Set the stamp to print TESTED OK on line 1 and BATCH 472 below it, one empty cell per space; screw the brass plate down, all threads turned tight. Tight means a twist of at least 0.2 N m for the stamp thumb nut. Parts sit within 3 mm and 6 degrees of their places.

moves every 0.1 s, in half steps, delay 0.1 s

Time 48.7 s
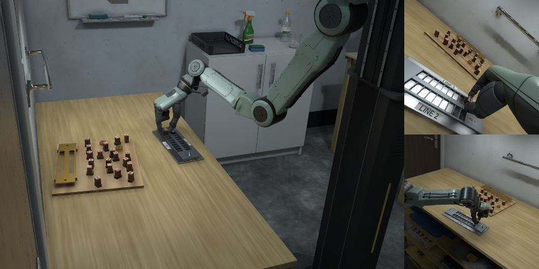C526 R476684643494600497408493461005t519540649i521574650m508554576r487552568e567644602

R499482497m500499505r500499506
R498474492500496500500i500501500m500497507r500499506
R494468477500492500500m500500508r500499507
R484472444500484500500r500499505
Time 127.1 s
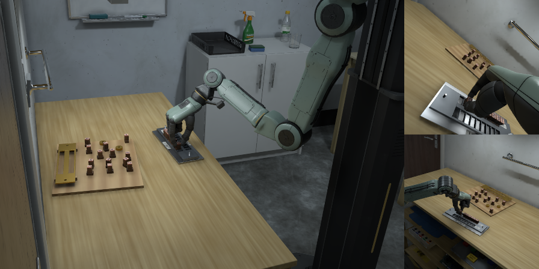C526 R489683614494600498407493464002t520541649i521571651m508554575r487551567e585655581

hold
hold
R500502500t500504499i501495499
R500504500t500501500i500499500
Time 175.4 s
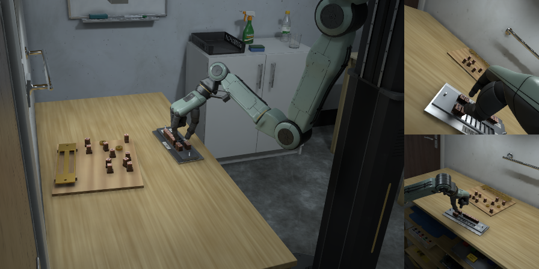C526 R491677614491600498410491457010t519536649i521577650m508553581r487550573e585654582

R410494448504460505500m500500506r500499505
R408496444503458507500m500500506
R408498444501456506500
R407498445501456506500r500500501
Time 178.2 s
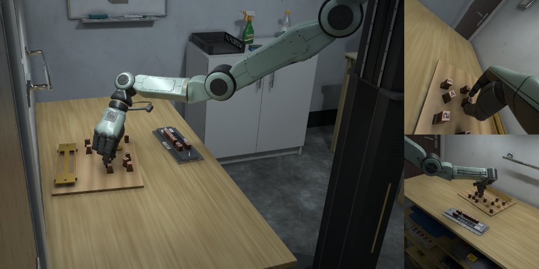C526 R432683579483598490479486403010t519536649i521577650m508552590r487549580e525617591

Rt500502500i500499500
Rt500505500i500496500
hold
Rt500505500i501495500
Rt500504500i501495500
Rt500502500i500498500
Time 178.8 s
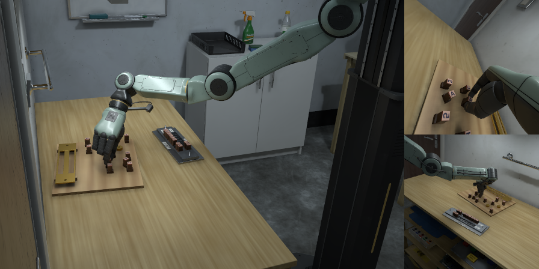C526 R432683579483598490479486403002t519541649i521573650m508552590r487549580e525617591

Rt500503499i500497499m500500499r500500499
Rt501507497i501493497m500500496r500500496
R500498500
R500480500t501508498i501493498m500500496r500500496
R503462502498502499500m500500496r500500497
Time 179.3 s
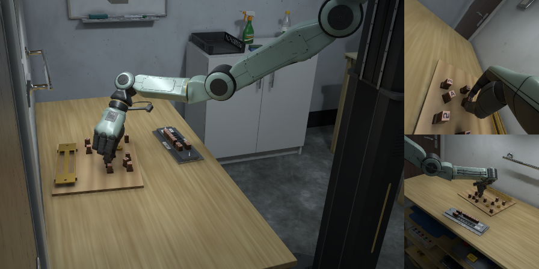C526 R432683579483598490479486403001t520542648i521571650m508553587r487549577e525617591

R517460511498508496500m500500496r500500497
R532468521498514496500m500500496r500500497
R538470525498518499500m500500496r500501497
R547476534497522498500
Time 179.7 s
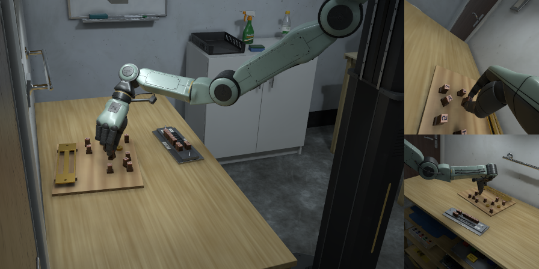C526 R436675581484598490473486405001t520542649i521572650m508553582r487549573e530623591

R561486543496526495500m500500496r500501497
R569492548496528495500
R579496555496534495500
R589498561496540495500m500501498r500501498
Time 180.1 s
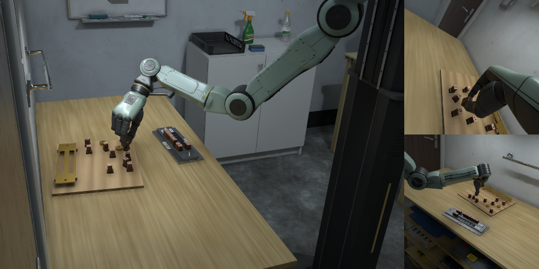C526 R448671590484598491455485412001t520542649i521572650m508553578r487550569e544635592

R596500566495544497500
R596500569493544496500
R598504570493544496500
R599506571495544497500
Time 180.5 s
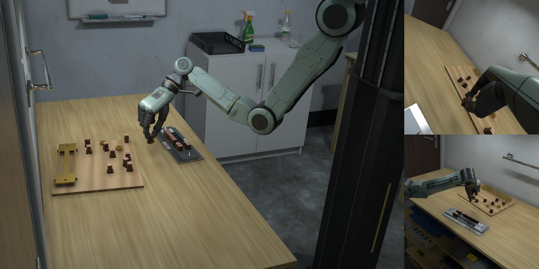C526 R468671604483598492430483431002t520542649i521572650m508554576r487551568e565647591

R599512568495542497500
R596518566494538498500
R572530550494530498500
R541544529497520498500
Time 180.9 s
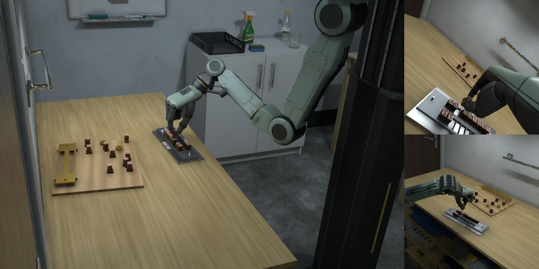C526 R489673619482598493412481457002t520542649i521572650m508554576r487551567e583653586

R517540514499510497500
R504524505
R501510503
hold
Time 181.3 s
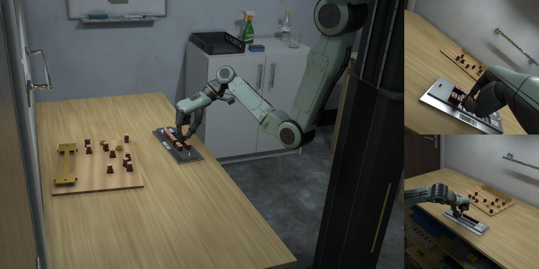C526 R495680623482598493408481466002t520542649i521572650m508554576r487551567e588655583

hold
hold
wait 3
R502500497
R504500493499498502500
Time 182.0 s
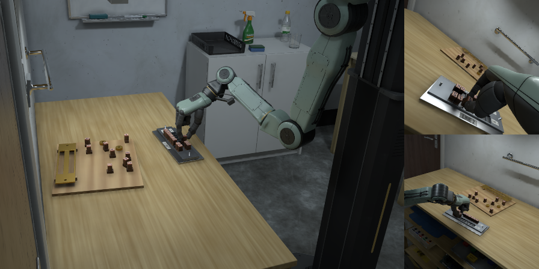C526 R495680624482598493408481466002t520542649i521572650m508554576r487551567e588655583

R503502495
R501506498
R502506501
R503504502
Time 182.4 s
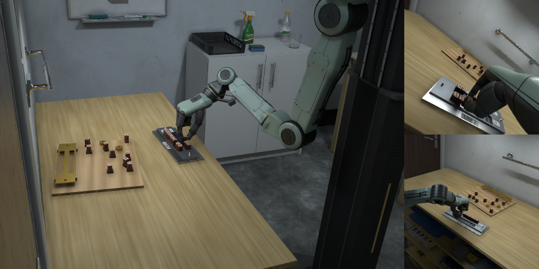C526 R496681623481598492408480465002t520542649i521572650m508554576r487551567e589655582

R502502501503500492500
R497502498506500487500
R492500497507498486500
R492502497506498487500
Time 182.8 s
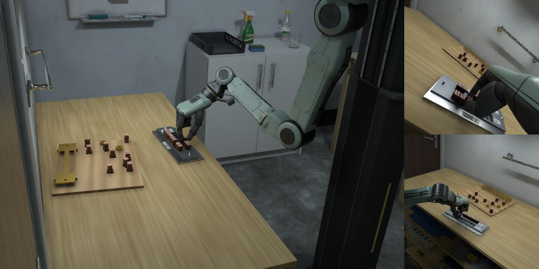C526 R496682623486599495407485465001t520542649i521572650m508554576r487551567e587655583

R493502500503500492500
R496500502501500498500
R500500500508500503500
R502502494514500507500
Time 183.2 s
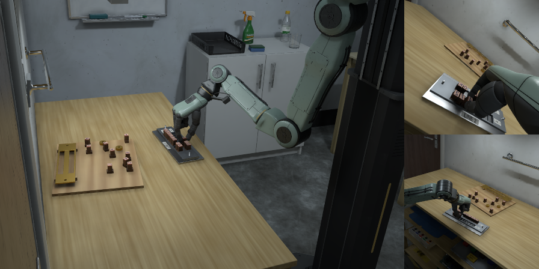C526 R495682623492600497407492464001t520542649i521572650m508554576r487551567e585654584

R504504491516500508500
R505506489514500507500
R502504494509500504500
R501502498
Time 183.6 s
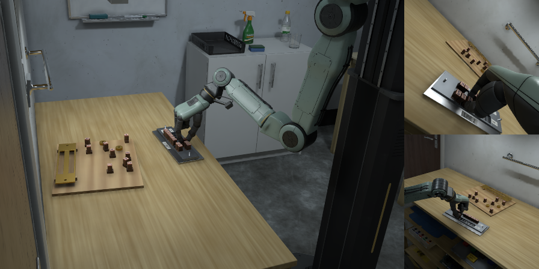C526 R495683622487599508407491463001t520542649i521572650m508554576r487551567e589656579

hold
hold
R500502500t501506499i501495499r500501500
R501504498t500502500i500498500r500501500
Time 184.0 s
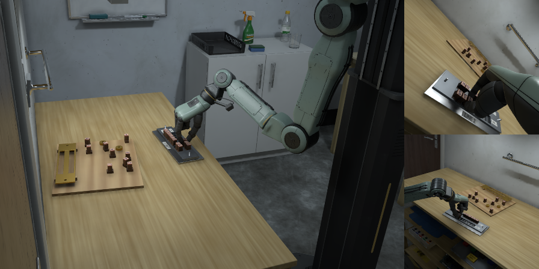C526 R495683622487599510407491463001t520542649i521572650m508554576r487551567e590656578

Rt500499500i500501500r500499500
R500502500r500499500
Rt500499499
R502498501t500499500i500501500
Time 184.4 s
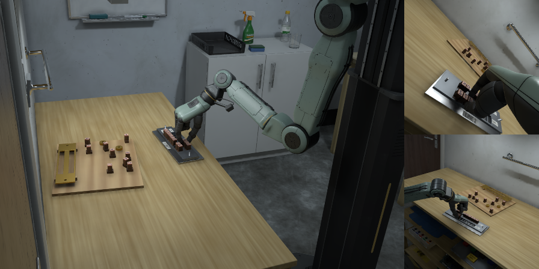C526 R495684622487599510408491463004t519541649i521573650m508554576r487551567e590656578

R503490502t500497500i499503500
R502482501t500496500i499504500
R492474497t500496500i499502500m500500502r500499503
R479468491497500501500m500496505r500499506
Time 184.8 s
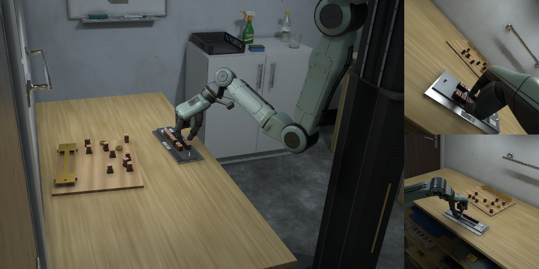C526 R496681622487599510407491463008t519538649i521577650m508554576r487551567e590656578

R450474481496502499500m500500507r500497508
R422484470496504499500m500500505r500499507
R403490462494504501500m499503506r500500506
R395494459494506501500m499500507
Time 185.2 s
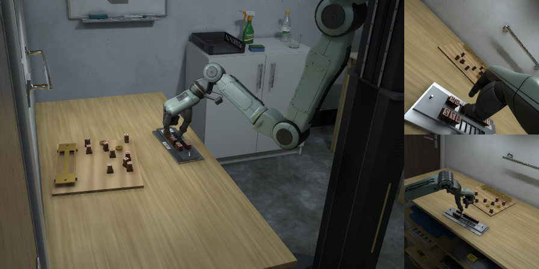C526 R483676617487599507407491465010t519536649i521577650m509553582r487548576e583654582

R393496458492506502500
R392498457492506502500m500499504r500500501
R393500458493506503500
R393500458493506503500
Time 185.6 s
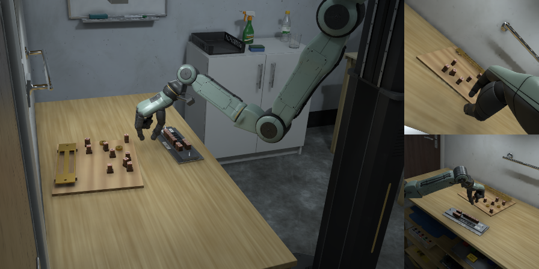C526 R459676607488599502405489470009t519536649i521577650m508552589r487549579e569650584

R395502459493506503500
R401504461495504504500
R422512470496504502500
R448518480496504502500
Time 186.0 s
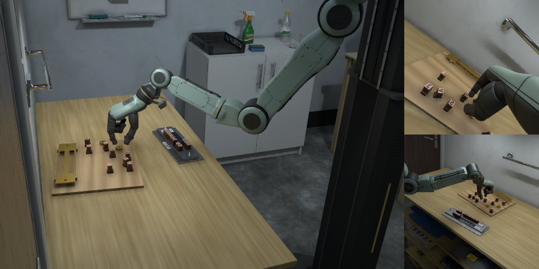C526 R437677598488599498404488473009t519536649i521577650m508552589r487549579e553642585

R475514491
R492508497
hold
hold
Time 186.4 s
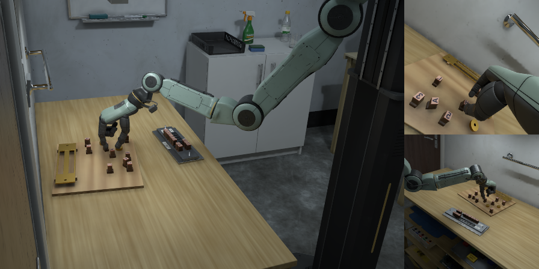C526 R432679596487599497404487475009t519536649i521577650m508552589r487549579e548640585

hold
hold
hold
R501512503
R502522504
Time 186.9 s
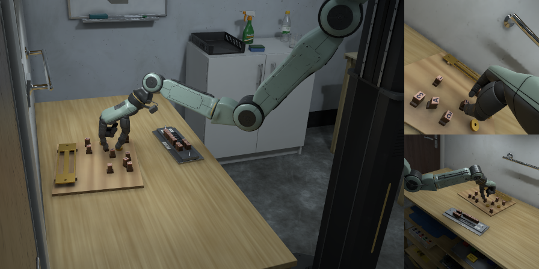C526 R432680596487599497404486475009t519536649i521577650m508552589r487549579e549640585

R502520501
R499512497
hold
R500500500
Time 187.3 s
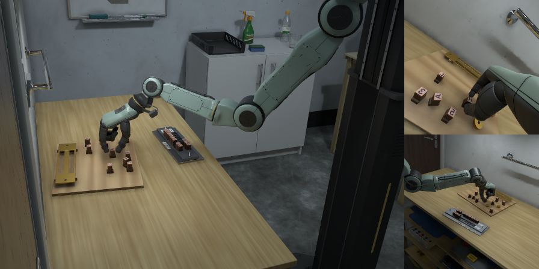C526 R432684596487599497404487475009t519536649i521577650m508552590r487549579e549640585

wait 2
R500500500t500502500i500498500
Rt501505500i501494500
hold
Rt500505500i501494500
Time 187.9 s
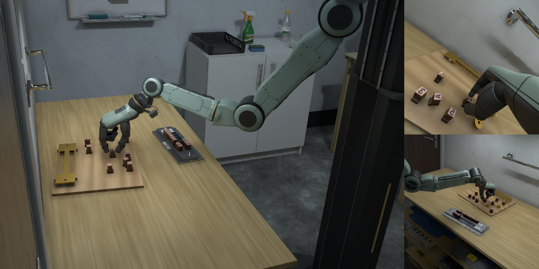C526 R432683596487599497404486475007t519538649i521575650m508552590r487549579e549640585

Rt500502500i500499500
Rt500503499i500496499m500500499
Rt500507498i501492497m500500496r500500497
hold
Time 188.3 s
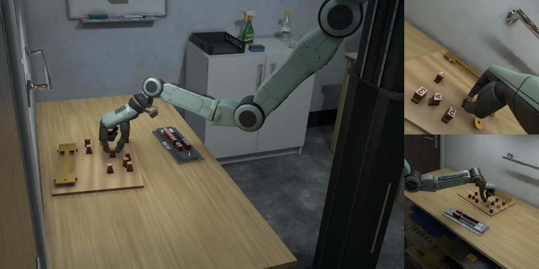C526 R432683596487599497404487475002t520540649i521571651m508552589r487549579e549640585

R500496500t501508498i502491498m500500496r500500496
R500482500499500502500i501492498m500500496r500500497
R503464502m500500496r500500497
R524452514497498501500m500500496r500500497
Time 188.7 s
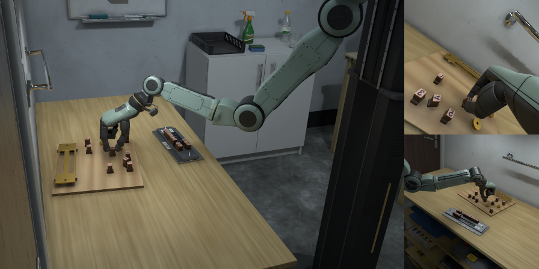C526 R432681597486599496404486475002t519540649i522570650m508553584r487549575e549640585

R549450530496496499500m500500496r500501497
R571464545493496500500
R587482553493494500500i501493498m500500497r500501497
R594492557493494500500m500500497r500501497
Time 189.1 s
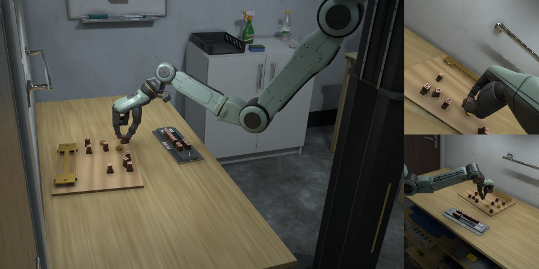C526 R444672604485599493405484473002t519540649i521570650m508553579r487550571e554643587

R596496559494494498500
R594500557492494497500m500501498r500501498
R595502556492494497500
R597504557494494498500
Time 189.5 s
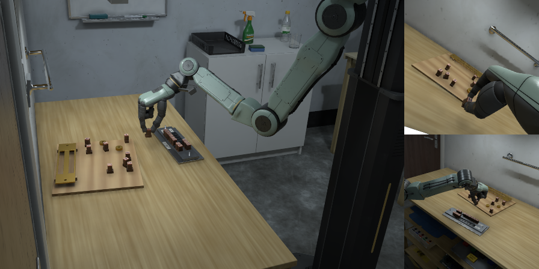C526 R465671616486598487406482470002t519540649i521570650m508553576r487551568e566647591

R594508557494494498500
R592514556494494498500
R586522552494494498500
R558536536494496498500
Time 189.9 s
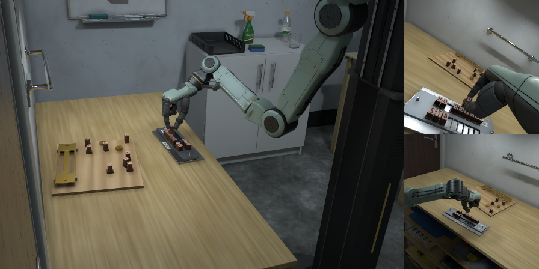C526 R485673628486597483408481467002t519540649i521570650m508554576r487551568e575650594

R529546517
R511534505
R502516501499500497500
R501504503
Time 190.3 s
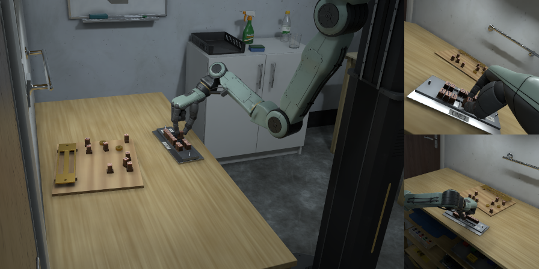C526 R491680632486597480408480467002t519540649i521570650m508554576r487551568e579651594

hold
hold
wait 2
R499500497
hold
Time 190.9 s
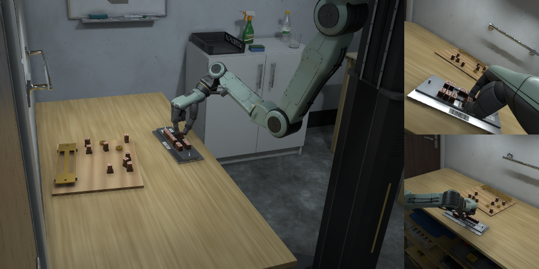C526 R491680632487597480408481467002t519540649i521570650m508554576r487551568e579650595

hold
hold
R501500496498506499500
R502500494499510497500
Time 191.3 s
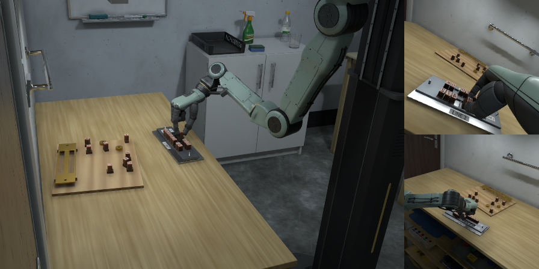C526 R491680632487597480407481467002t519540649i521570650m508554576r487551568e579650595

R502504494
R502506497500502500500
R503506502
R503504502501500498500
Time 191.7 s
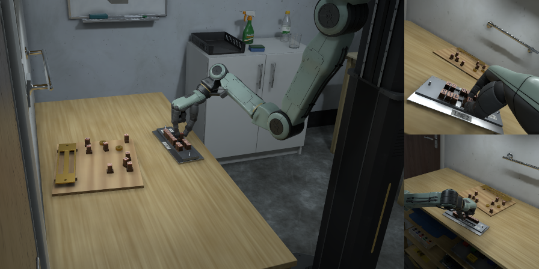C526 R491681631487597480406482471002t519540649i521570650m508554576r487551568e580651593

R500502500503500492500
R497502498506500487500
R494502498507500486500
R492502497506500487500
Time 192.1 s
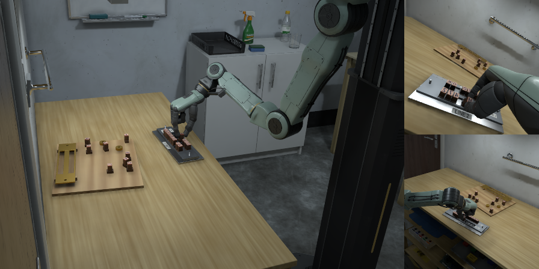C526 R491682631494598483405489471002t519541649i521570650m508554576r487551568e579651593

R494502501
hold
R500502500508500503500
R501502496516498506500
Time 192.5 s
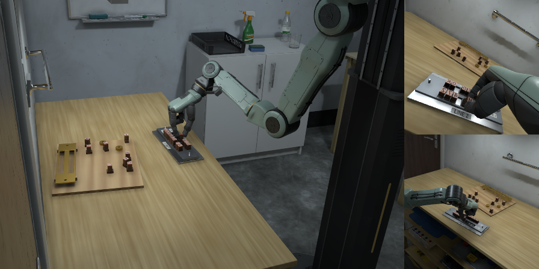C526 R491682631498599486405494470002t520541649i521570650m508554576r487551568e577650594

R502504489517498507500
R505506489514500507500
R504504493508500506500
hold
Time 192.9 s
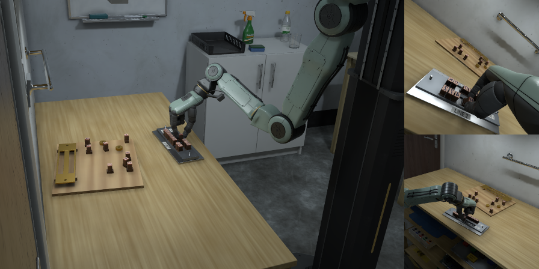C526 R491683630493600497405492469002t519541649i521570650m508554576r487551568e581652589

hold
R497494501
R499488502497500501500
R501480506482500505500
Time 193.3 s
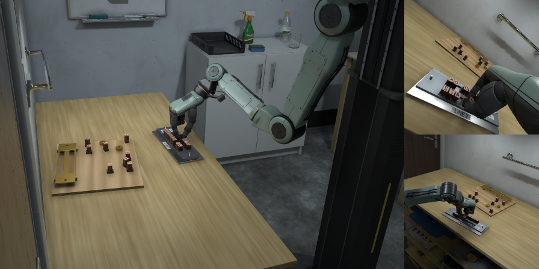C526 R491682630492600497405492469002t519541649i521570650m508554576r487551568e581653588

R502476511466502508500t502509498
R501484513474502507500
R501494506
hold
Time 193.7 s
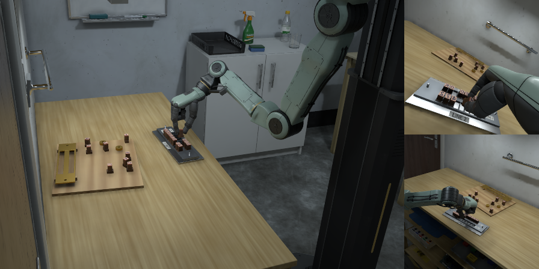C526 R491678631488597480406483472002t520541649i521570650m508554576r487551568e580651593

R501500498500500500500
hold
hold
hold
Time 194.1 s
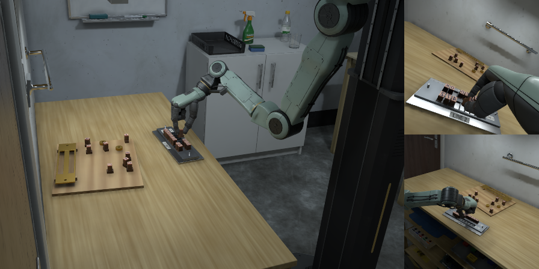C526 R491678631488597480406483472002t520541649i521570651m508554576r487551568e580651593

hold
hold
R500480500504500501500
R496460495510500499500
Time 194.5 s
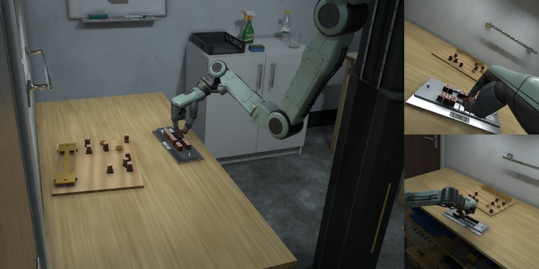C526 R491678631488597481406483472002t520541649i521570651m508554576r487551568e580651593

R471450478516500498500
R444456461520500499500
R421476445524500499500
R411502439527498499500
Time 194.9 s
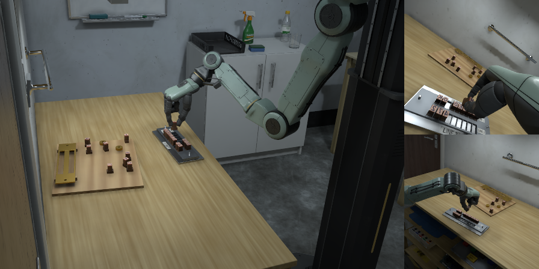C526 R483669626489599494406487470002t520541649i521570651m508554576r487551568e576650592

R418536443529498500500
R436564455526500500500
R464574474521500502500
R487566487518500502500
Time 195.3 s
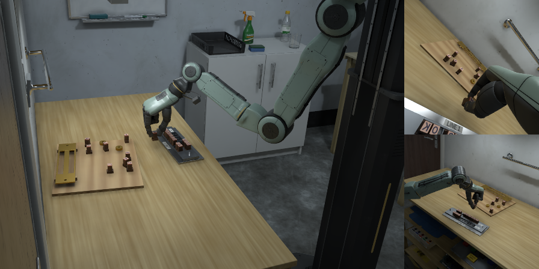C526 R467678615490599513406495467002t520541649i521570651m508554576r487551568e571650585

R499546494511500502500
R501526498506500502500
R500512500
R502508501
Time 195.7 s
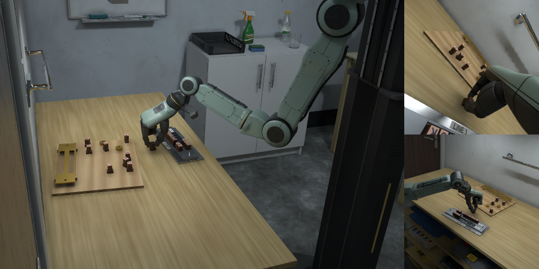C526 R466686615489597521406496467002t520541649i521570651m508554576r487551568e574652581

R502504501
hold
R500502500
hold
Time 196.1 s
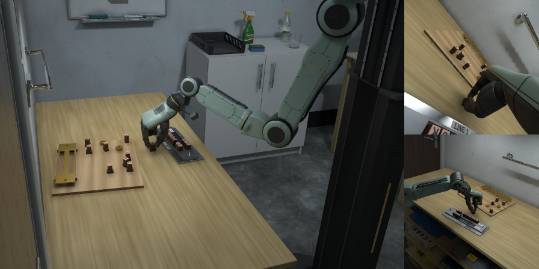C526 R466687615489597521406496467002t520541649i521570650m508554576r487551568e574652581

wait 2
Rt501504499i501496499
Rt499500500i500499500
Rt500499500i500501500
hold
Rt501499500i500501500
Rt500499500i499501500
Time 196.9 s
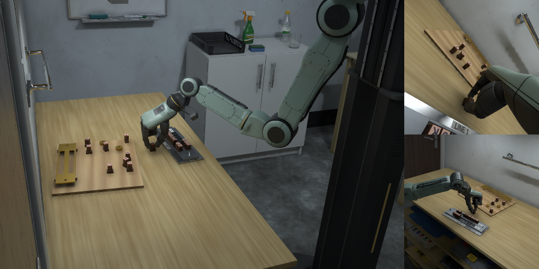C526 R466687615489597521406496467004t520539649i521572651m508554576r487551568e574652581

Rt500495500i499506500m500500501r500500501
Ri499506499m500501504r500498506
Rt500497499i500504499m500500506r500497508
Rm500499509r500498508
